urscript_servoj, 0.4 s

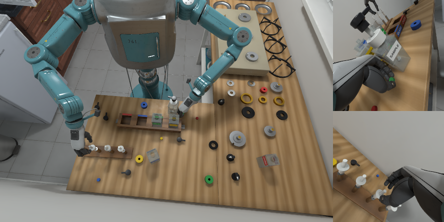R joints 85 40 -83 80 52 -65 56, 646 -260 145, 0 1 -100, 99 -16 0, 30, tips 15 24 124, 24 69 125, 6 69 125. L joints 72 60 -96 109 62 -32 10, 452 214 14, -1 0 -100, -68 73 1, 10, tips 15 -34 124, 24 -59 125, 6 -60 125. Torso joints 318. Base. Camera 848 79 893, -43 4 -90, 8 100 1
servoj([1.4887, 0.7018, -1.4425, 1.3981, 0.8998, -1.1343, 0.9790]) # right
rq_move(176) # right
set_thumb([0.015, 0.024, 0.124]) # right
set_index([0.024, 0.069, 0.125]) # right
set_middle([0.006, 0.069, 0.125]) # right
servoj([1.2547, 1.0550, -1.6735, 1.8969, 1.0855, -0.5606, 0.1749]) # left
rq_move(228) # left
set_thumb([0.015, -0.034, 0.124]) # left
set_index([0.024, -0.059, 0.125]) # left
set_middle([0.006, -0.060, 0.125]) # left
set_torso([0.318])
set_base([0.000, 0.000, 0.0000])

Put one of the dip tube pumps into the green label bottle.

servoj([1.4504, 0.6944, -1.4481, 1.3822, 0.8672, -1.0979, 0.9946]) # right
rq_move(214) # right
set_thumb([0.015, 0.032, 0.124]) # right
set_index([0.024, 0.061, 0.125]) # right
set_middle([0.006, 0.062, 0.125]) # right
servoj([1.2533, 1.0544, -1.6745, 1.8952, 1.0851, -0.5589, 0.1739]) # left
rq_move(255) # left
set_thumb([0.016, -0.040, 0.122]) # left
set_index([0.023, -0.056, 0.125]) # left
set_middle([0.006, -0.057, 0.124]) # left
set_base([0.000, 0.000, -0.0001])
